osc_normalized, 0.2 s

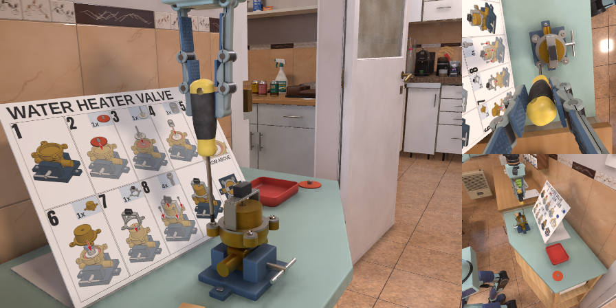R 507 253 1105, 0 0 -100, -100 3 -1, 33. Base. Camera 240 718 1157, 44 -87 -23, -90 -44 -3

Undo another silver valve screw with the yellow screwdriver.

[0.007, 0.006, -0.001, 0.003, -0.004, 0.675, 0.66, 0.000, 0.000, 0.000]
